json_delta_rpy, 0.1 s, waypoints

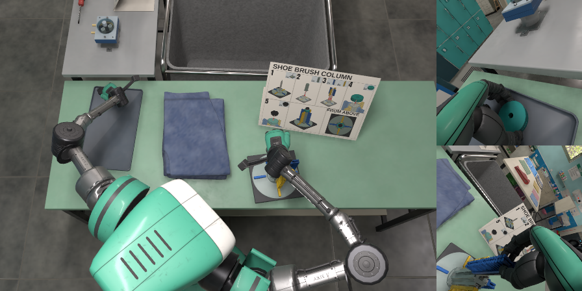R 454 -81 334, 18 -18 -97, 81 58 4, 11, tips 16 32 124, 24 58 126, 6 59 126, -10 43 56, -22 42 51. L 453 633 19, 14 -2 -99, -19 -98 -1, 48, tips 15 -16 125, 25 -79 126, 6 -78 124, -10 -40 62, -21 -40 56. Base. Camera -36 -137 1531, 32 17 -93, 50 -86 1

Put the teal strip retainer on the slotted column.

{"right": {"position": {"x": 0.4, "y": -0.2, "z": 1.0}, "rotation": {"roll": 0.1, "pitch": 0.0, "yaw": -0.1}, "grip": 0.00, "thumb": {"thumb_x": 0.8, "thumb_y": 11.6, "thumb_z": -3.1}, "index": {"index_x": -1.7, "index_y": -6.2, "index_z": -2.4}, "middle": {"middle_x": -0.4, "middle_y": -5.8, "middle_z": -2.1}, "ring": {"ring_x": -0.1, "ring_y": 0.3, "ring_z": -0.1}, "little": {"little_x": 0.5, "little_y": -0.4, "little_z": 0.8}}, "left": {"position": {"x": 0.1, "y": 0.0, "z": 5.0}, "rotation": {"roll": -0.2, "pitch": -0.2, "yaw": 0.2}, "grip": 0.35, "thumb": {"thumb_x": 3.1, "thumb_y": -33.6, "thumb_z": -9.0}, "index": {"index_x": -2.4, "index_y": 21.2, "index_z": -4.0}, "middle": {"middle_x": -0.2, "middle_y": 16.3, "middle_z": -4.0}, "ring": {"ring_x": 0.0, "ring_y": -0.1, "ring_z": -1.4}, "little": {"little_x": 0.2, "little_y": -0.5, "little_z": -1.4}}, "base": {"forward": 0.0, "left": -0.1, "turn_left": 0.0}}
